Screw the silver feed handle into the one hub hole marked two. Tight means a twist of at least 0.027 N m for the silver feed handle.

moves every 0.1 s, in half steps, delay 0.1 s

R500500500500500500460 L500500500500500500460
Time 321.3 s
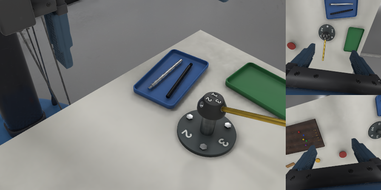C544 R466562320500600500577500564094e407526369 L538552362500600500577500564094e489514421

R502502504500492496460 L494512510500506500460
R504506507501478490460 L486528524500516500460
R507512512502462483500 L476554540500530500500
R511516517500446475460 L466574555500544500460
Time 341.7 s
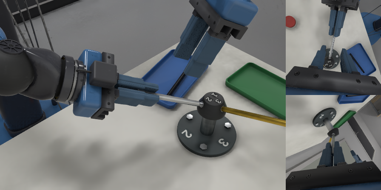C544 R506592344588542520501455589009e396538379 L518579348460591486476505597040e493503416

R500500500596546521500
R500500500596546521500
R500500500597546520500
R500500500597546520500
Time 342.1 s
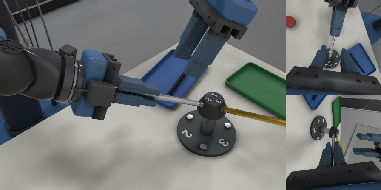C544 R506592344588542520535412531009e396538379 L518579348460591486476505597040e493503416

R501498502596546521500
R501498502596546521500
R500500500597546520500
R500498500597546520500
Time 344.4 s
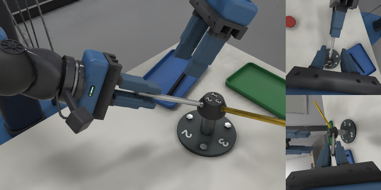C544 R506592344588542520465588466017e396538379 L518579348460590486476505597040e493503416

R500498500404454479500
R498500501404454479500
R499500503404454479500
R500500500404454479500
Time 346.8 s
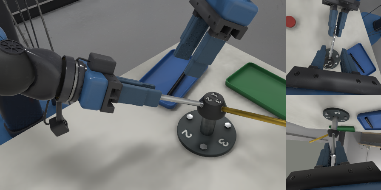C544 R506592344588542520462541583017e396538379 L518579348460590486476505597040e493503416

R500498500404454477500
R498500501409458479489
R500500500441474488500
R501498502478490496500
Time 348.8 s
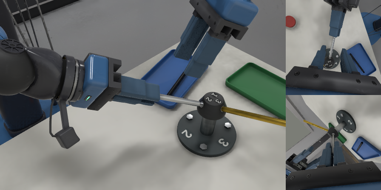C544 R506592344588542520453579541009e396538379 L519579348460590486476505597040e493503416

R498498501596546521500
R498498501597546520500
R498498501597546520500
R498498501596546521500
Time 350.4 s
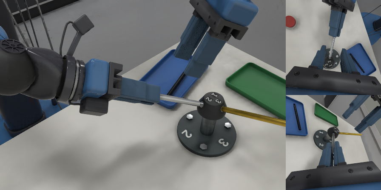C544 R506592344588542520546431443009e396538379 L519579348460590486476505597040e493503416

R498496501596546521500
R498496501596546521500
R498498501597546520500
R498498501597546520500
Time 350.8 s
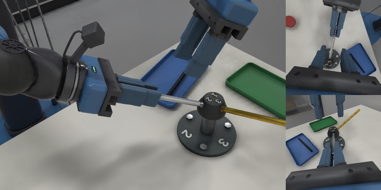C544 R506592344588543520523498403009e396538379 L519579348460590486476505597040e493503416

R498496501596546521500
R498496501596546521500
R498498501597546520500
R498498501590544519508
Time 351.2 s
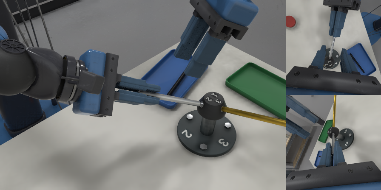C544 R506592344588543520485565426009e396538379 L519579348460590486476505597040e493503416

R498498501557528513500
R498498501522510504500
hold
hold
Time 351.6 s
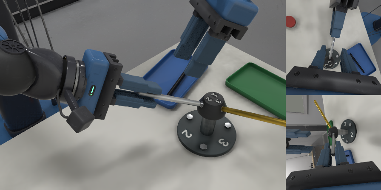C544 R506592345588542520466588466017e396538379 L518579348460590486476505597040e493503416

hold
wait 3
R500498500459482491500
R500498500418462483500
R500500500404454479500
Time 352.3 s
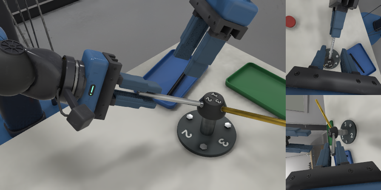C544 R506592344589542520471584454017e396538379 L518579348460590486476505597040e493503416

R500500500404454479500
R500500500404454479500
R500498500403454480500
R500498500402454478500
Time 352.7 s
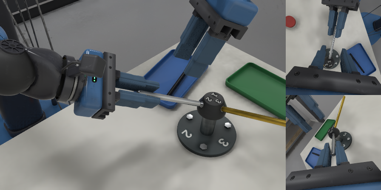C544 R506592344588542520507531405017e396538379 L518579348460590486476505597040e493503416

R499500503404454477500
R498500501404454479500
R498498501404454479500
R500498500404454479500
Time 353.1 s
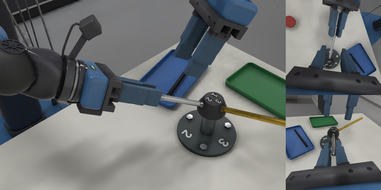C544 R506592345588542520539458418017e396538379 L518579348460590486476505597040e493503416

R500500500404454479500
R500500500403454480500
R500500500403454480500
R500500500404454477500
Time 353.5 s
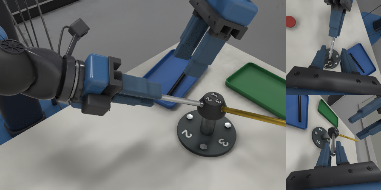C544 R506592344588542520546412484017e396538379 L518579348460590486476505597040e493503416

R500498500404454477500
R500498500403454480500
R498500501403454480500
R498500501404454479500
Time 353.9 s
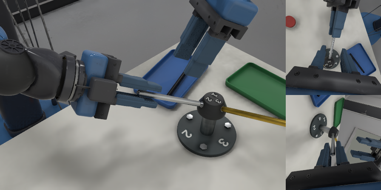C544 R506592344588542520522424561017e396538379 L518579348460590486476505597040e493503416

R500500500404454479500
R500498500403454480500
R500498500403454480500
R500500500404454479500
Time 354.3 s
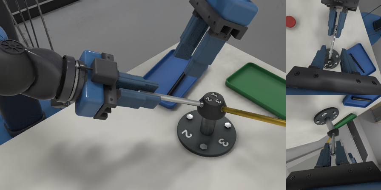C544 R506592344588542520485486598017e396538379 L518579348460590486476505597040e493503416

R500500500404454477500
R498498501404454477500
R498500501404454479500
R500500500403454480500
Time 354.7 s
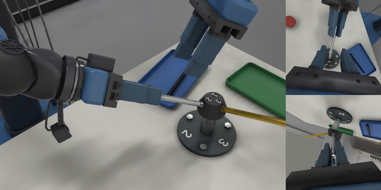C544 R506592344589542520457557570017e396538379 L518579348460590486476505597040e493503416

R500498500410458481489
R501498502443474487500
R501500502477490494500
hold
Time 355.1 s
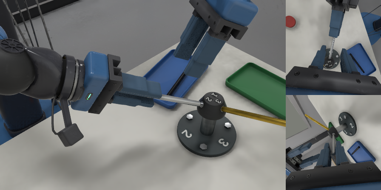C544 R506592344588542520455589511017e396538379 L518579348460590486476505597040e493503416

hold
R500498500
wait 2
R500498500541518509500
R500498500582538517500
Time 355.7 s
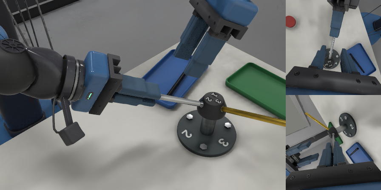C544 R506592345588542520455589508009e396538380 L518579348460590486476505597040e493503416

R500498500596546521500
R500498500596546521500
R500498500596546521500
R500498500596546521500
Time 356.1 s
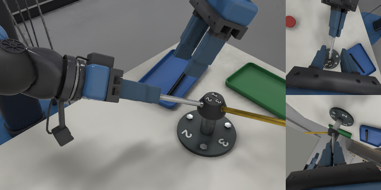C544 R506592345588542520458554573009e396538379 L518579348460590486476505597040e493503416

R498500501597546520500
R498500501597546520500
R498498501596546523500
R498498501596546523500
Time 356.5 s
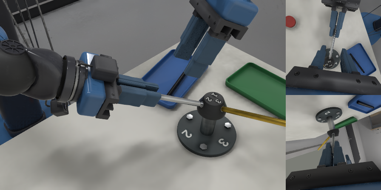C544 R507592344589542520487482597009e396538379 L518579348460590486476505597040e493503416

R498500501596546521500
R499498503597546520500
R499498503597546520500
R499498503596546521500
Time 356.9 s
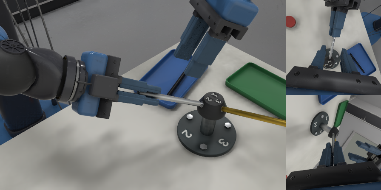C544 R507592344588542520524422558009e397538379 L518579348460590486476505597040e493503416

R499498503596546521500
R499498503596546521500
R499498503597546520500
R499498503597546520500
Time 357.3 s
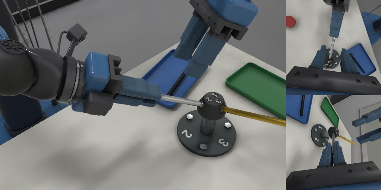C544 R507593344588543520546413481009e397538379 L519579348460590486476505597040e493503416

R499498503596546521500
R499498503596546521500
R499496503596546521500
R501496502596546521500
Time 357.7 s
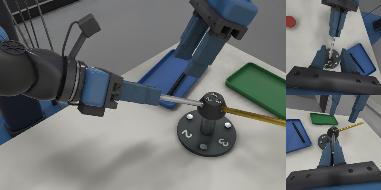C544 R507593344588542520537461416009e397538379 L518579348460590486476505597040e493503416

R501496502597546520500
R501496502597546520500
R500496500596546521500
R500498500596546521500
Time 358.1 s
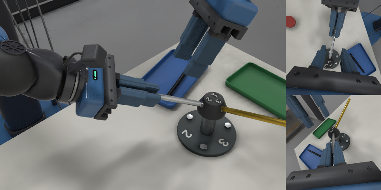C544 R507593345588542520505535406009e397538379 L518579348460591486476505597040e493503416

R500498500596546521500
R500498500590542519508
R500498500557528513500
R500498500523512506500
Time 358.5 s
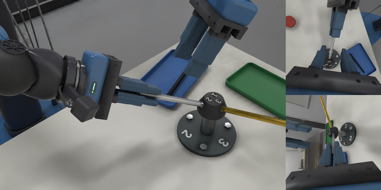C544 R507593345588542520470585456009e397538379 L518579348460590486476505597040e493503416

hold
hold
hold
hold
hold
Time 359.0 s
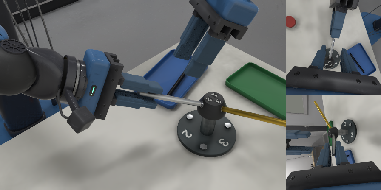C544 R507592344588542520465588467017e397538379 L518579348460590486476505597040e493503416

R498500501459480491500
R498498501417460481500
R500498500404454479500
R500500500404454479500
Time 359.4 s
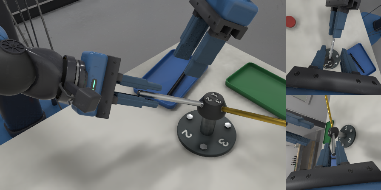C544 R506592345588542520483569430017e396538379 L518579348460591486476505597040e493503416

R500500500404454479500
R500498500404454479500
R500498500402454478500
R499500503402454478500
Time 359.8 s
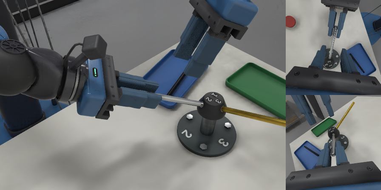C544 R507592344588542520521503402017e397538379 L518579348460590486476505597040e493503416

R499500503404454479500
R500498500404454479500
R500498500404454479500
R500500500404454479500
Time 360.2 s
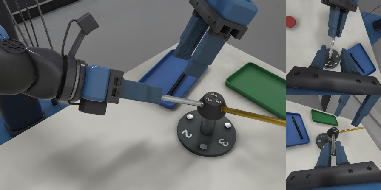C544 R507592345588542520545435439017e397538379 L518579348460590486476505597040e493503416

R500500500404454479500
R500500500403454480500
R500498500402454478500
R498498501404454477500
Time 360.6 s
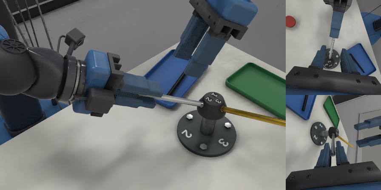C544 R507592345588542520540410515017e397538379 L518579348460590486476505597040e493503416

R498500501404454479500
R500500500403454480500
R500498500403454480500
R500498500404454479500
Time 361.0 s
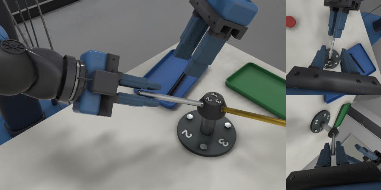C544 R507592345588542520509443582017e397538379 L518579348460591486476505597040e493503416

R500500500404454479500
R500500500404454479500
R500500500404454479500
R498500501402454478500
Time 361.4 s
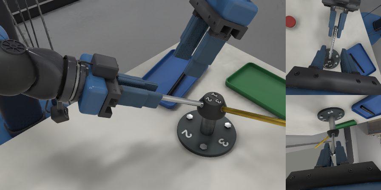C544 R507592345588542520472514595017e397538379 L518579348460590486476505597040e493503416

R498500501402454478500
R500500500404454479500
R500498500404454479500
R500498500410458481489
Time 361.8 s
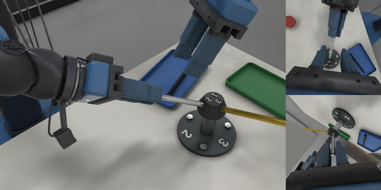C544 R507592344588542520453576546017e397538379 L518579348460591486476505597040e493503416

R498500501443474487500
R500500500477490494500
hold
R501498502
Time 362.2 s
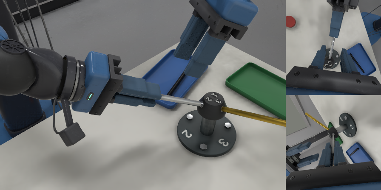C544 R507593344588542520456589508010e396538379 L518579348460590486476505597040e493503416

hold
hold
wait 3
R500498500541518508500
R500498500582538517500
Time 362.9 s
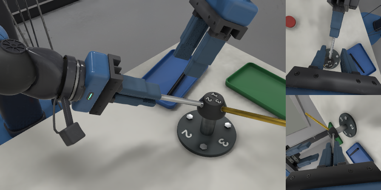C544 R507592344588542519455589508009e396538379 L518579348460591486476505597040e493503416

R501498502596544521500
R501498502596546521500
R501498502597546520500
R501498502597546520500
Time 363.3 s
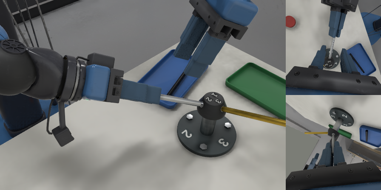C544 R507592344588542520458554573009e397538379 L518579348460590486476505597040e493503416

R501498502596546521500
R501498502596546521500
R501498502596546521500
R501498502597546520500
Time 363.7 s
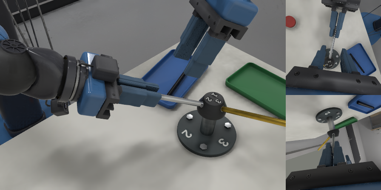C544 R507592344588542520487482597009e397538379 L518579348460591486476505597040e493503416

R501498502597546520500
R501498502596546521500
R501498502596546521500
R501498502597546520500
